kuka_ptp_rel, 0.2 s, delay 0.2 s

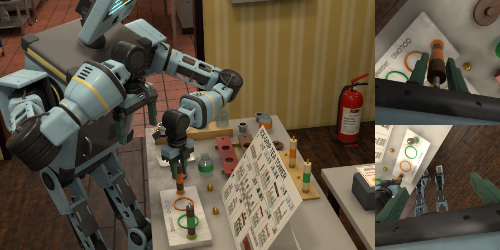R joints 117 37 -64 112 -72 115 -100, 400 -166 434, 0 0 -100, 0 -100 0, 110. L joints 83 33 -91 128 -117 91 87, 307 97 106, -1 0 -100, 14 99 0, 32. Torso joints 457. Base. Camera 1209 -954 1055, -55 68 -48, 79 60 -6

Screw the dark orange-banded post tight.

R: PTP_REL {A1 -0.10, A2 0.03, A3 -0.04, A4 0.03, A5 -0.05, A6 -0.05, A7 -0.03}
L: PTP_REL {A1 2.22, A2 0.02, A3 -2.40, A4 0.16, A5 0.76, A6 -1.92, A7 -15.18}
L: GRIP(18.1)
